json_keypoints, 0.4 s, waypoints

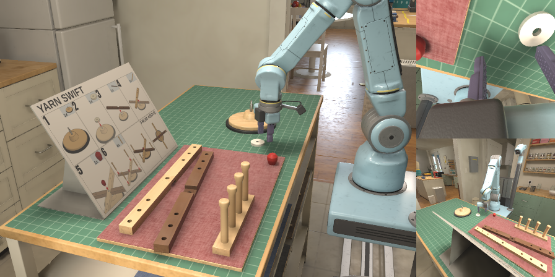R 382 77 51, 0 0 -100, 60 -80 0, 58. Base. Camera 152 1213 551, 32 -86 -40, -94 -34 -2
{"arm": {"points": [381.7, 77.4, 171.1, 358.5, 108.6, 51.0, 405.1, 46.0, 51.1]}, "base": [0.0, 0.0, 0.000]}

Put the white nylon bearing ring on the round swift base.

{"arm": {"points": [411.2, 48.3, 164.8, 388.0, 79.2, 44.7, 434.6, 16.7, 44.9]}, "base": [0.0, 0.1, 0.000]}
